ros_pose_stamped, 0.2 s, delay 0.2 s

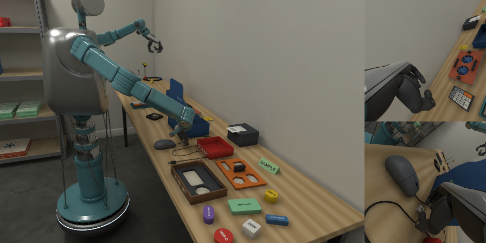R 472 -444 815, 32 5 -95, -5 100 4, 12, tips 18 28 107, 18 66 108, 6 43 74. L 521 299 1163, 3 -1 -100, -94 35 -3, 12, tips 18 -28 106, 17 -66 108, 7 -43 74. Base. Camera 76 -1428 1358, 34 86 -38, 94 -35 3
right_pose: {position: {x: 0.4718, y: -0.4444, z: 0.8155}, orientation: {x: -0.021, y: 0.986, z: 0.023, w: 0.163}}
right_gripper: {position: 0.0121}
right_thumb: {thumb_x: 0.0178, thumb_y: 0.0275, thumb_z: 0.1067}
right_index: {index_x: 0.0177, index_y: 0.0658, index_z: 0.1080}
right_middle: {middle_x: 0.0060, middle_y: 0.0435, middle_z: 0.0741}
left_pose: {position: {x: 0.5212, y: 0.2987, z: 1.1625}, orientation: {x: -0.571, y: 0.821, z: -0.013, w: 0.010}}
left_gripper: {position: 0.0117}
left_thumb: {thumb_x: 0.0176, thumb_y: -0.0278, thumb_z: 0.1062}
left_index: {index_x: 0.0174, index_y: -0.0660, index_z: 0.1078}
left_middle: {middle_x: 0.0067, middle_y: -0.0430, middle_z: 0.0742}
base: {forward: 0.0000, left: 0.0000, turn_left: 0.000}

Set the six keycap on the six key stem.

right_pose: {position: {x: 0.4753, y: -0.4443, z: 0.8054}, orientation: {x: -0.021, y: 0.986, z: 0.021, w: 0.164}}
right_gripper: {position: 0.0090}
right_thumb: {thumb_x: 0.0178, thumb_y: 0.0305, thumb_z: 0.1067}
right_index: {index_x: 0.0177, index_y: 0.0628, index_z: 0.1080}
right_middle: {middle_x: 0.0059, middle_y: 0.0432, middle_z: 0.0739}
left_pose: {position: {x: 0.5209, y: 0.2988, z: 1.1627}, orientation: {x: -0.571, y: 0.821, z: -0.014, w: 0.010}}
left_thumb: {thumb_x: 0.0178, thumb_y: -0.0279, thumb_z: 0.1070}
left_index: {index_x: 0.0178, index_y: -0.0655, index_z: 0.1078}
left_middle: {middle_x: 0.0067, middle_y: -0.0430, middle_z: 0.0743}
